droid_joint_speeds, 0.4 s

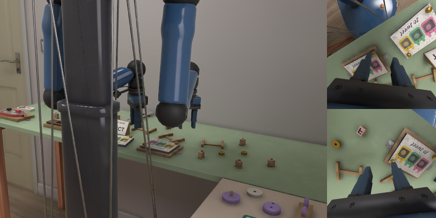R joints -5 -19 131 0 -113 -25, 307 -196 111, 0 1 -100, -50 87 0, 45. L joints -52 -11 126 0 -114 2, 247 4 111, 0 0 -100, 77 64 0, 45. Torso joints 738. Base. Camera -954 -507 516, 92 30 -25, 32 -95 3

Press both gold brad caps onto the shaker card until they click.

done
